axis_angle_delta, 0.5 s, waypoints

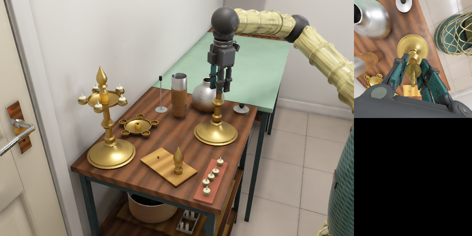R 604 -210 209, -1 -1 -100, -71 71 0, 30. Camera 412 822 727, 27 -80 -53, -95 -33 0

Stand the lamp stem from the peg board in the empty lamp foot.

position: 0.0 0.0 -0.5; rotation: 0.02 -0.01 -1.00 5.5; gripper: 2.0
